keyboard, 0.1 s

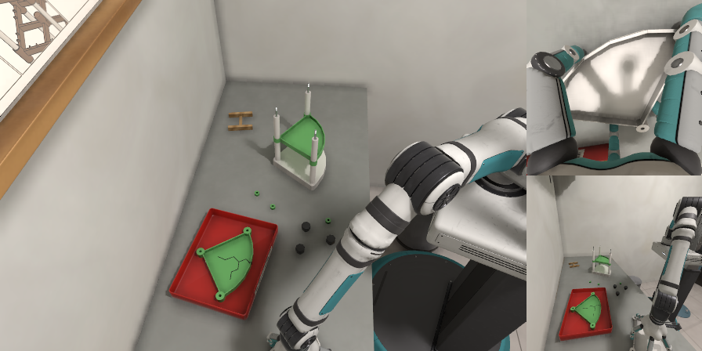R 30 1094 286, 0 100 0, -100 0 -1, 132, tips 0 -76 146, 111 -36 131, 43 59 146, -43 58 146, -112 -36 130. Base. Camera 1110, -4 77 64, 100 5 0

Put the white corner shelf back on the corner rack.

> x16 thumb 0 13 0 index -3 1 2 middle -7 -9 0 ring 6 -9 0 little 3 1 2
